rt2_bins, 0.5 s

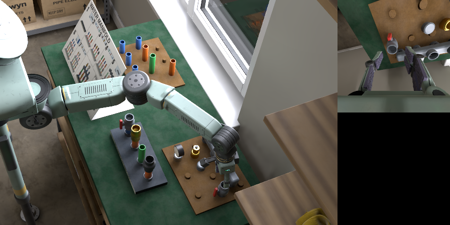R 790 -403 872, 15 -3 -99, 23 97 0, 55. Base. Camera 121 -1113 2431, 30 53 -79, 91 -40 8

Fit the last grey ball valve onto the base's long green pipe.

0 134 124 124 128 127 127 138 128 128 128
